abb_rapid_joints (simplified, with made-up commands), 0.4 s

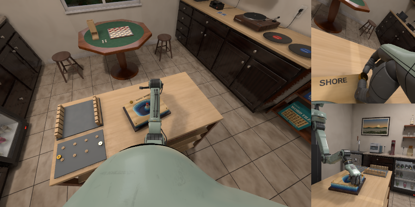R joints 9 26 86 -3 -73 6, 752 -98 61, 4 0 -100, 96 -26 4, 9, tips 23 37 128, 24 75 130, 8 54 76, -14 52 67. Torso joints 624. Base. Camera 103 -11 796, 59 -9 -81, -15 -99 0
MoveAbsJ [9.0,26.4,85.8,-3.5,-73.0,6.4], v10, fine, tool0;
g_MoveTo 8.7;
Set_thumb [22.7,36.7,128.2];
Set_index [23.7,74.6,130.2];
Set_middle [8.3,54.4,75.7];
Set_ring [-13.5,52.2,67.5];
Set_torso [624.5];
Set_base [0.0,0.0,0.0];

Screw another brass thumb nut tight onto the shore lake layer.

MoveAbsJ [3.7,26.0,85.4,-21.3,-76.8,42.7], v200, fine, tool0;
g_MoveTo 0.0;
Set_thumb [22.5,42.6,125.9];
Set_index [24.8,67.2,127.0];
Set_middle [8.3,54.5,75.7];
Set_ring [-13.5,52.3,67.5];
